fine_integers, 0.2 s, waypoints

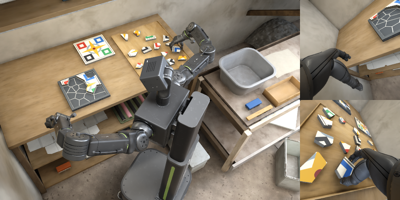R 262 -687 33, 0 0 -100, 88 47 0, 51, tips 13 7 105, 20 71 105, 6 70 105, -8 34 49, -18 34 44. L 519 268 111, 0 -1 -100, -98 18 0, 79, tips 13 7 104, 20 -85 106, 5 -85 105, -8 -34 55, -18 -33 50. Base. Camera -242 790 1492, 25 -54 -80, -87 -48 6
26186,-68657,3337,-16111,-26955,-9,5068,1290,675,10471,2030,7051,10529,571,6955,10536,-820,3376,4917,-1793,3391,4431,51881,26789,11053,20112,-24071,68,7908,1302,688,10437,1971,-8470,10562,549,-8491,10538,-822,-3392,5549,-1755,-3330,4999,0,0,0

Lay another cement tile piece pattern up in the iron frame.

26734,-67884,5328,-16221,-26870,-13,3602,1361,2215,10344,1891,6213,10542,550,6220,10427,-823,3428,4813,-1780,3443,4375,51867,26813,11054,20111,-24068,81,7894,1287,738,10428,1959,-8379,10562,546,-8471,10545,-823,-3390,5585,-1824,-3339,4929,0,6,0
